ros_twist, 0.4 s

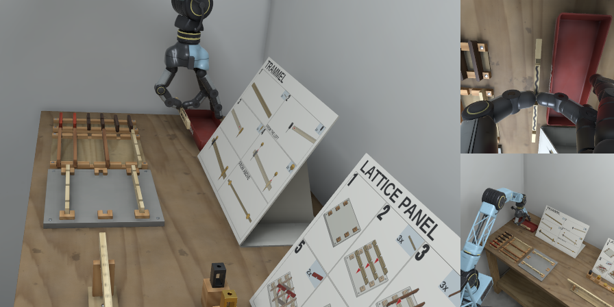R 828 -30 67, -1 0 -100, 96 -29 -1, 0, tips 0 -14 158, 30 95 176, 0 9 161, -30 94 177. Camera 115 -1386 569, 51 78 -38, 86 -50 11

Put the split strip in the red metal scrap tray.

twist: {linear: {x: 0.163, y: -0.007, z: -0.029}, angular: {x: 0.00, y: 0.00, z: 0.00}}
gripper: {position: 0.000}
thumb: {thumb_x: 0.000, thumb_y: 0.000, thumb_z: 0.000}
index: {index_x: 0.000, index_y: 0.000, index_z: 0.000}
middle: {middle_x: 0.000, middle_y: 0.000, middle_z: 0.000}
ring: {ring_x: 0.000, ring_y: 0.000, ring_z: 0.000}
